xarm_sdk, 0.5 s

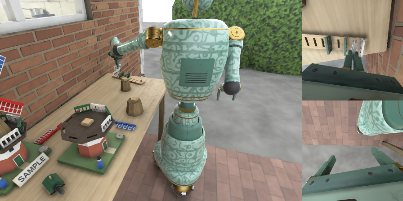R 134 -320 728, -1 0 -100, 0 100 0, 110. L 488 588 865, 2 0 -100, 63 78 1, 7. Base. Camera -1036 211 1402, 86 4 -51, 4 -100 -1
right.set_servo_cartesian([133.5, -319.9, 727.7, 179.8, -0.5, -179.9])
right.set_gripper_position(850)
left.set_servo_cartesian([488.1, 588.0, 864.8, 179.5, 0.8, 140.9])
left.set_gripper_position(53)
base.move(0.0, 0.0, 0.0)

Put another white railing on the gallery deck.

right.set_servo_cartesian([133.4, -319.8, 727.7, 179.8, -0.5, -179.9])
left.set_servo_cartesian([430.5, 581.0, 947.3, 179.7, 1.0, 124.5])
left.set_gripper_position(0)
base.move(0.2, 0.0, 0.0)
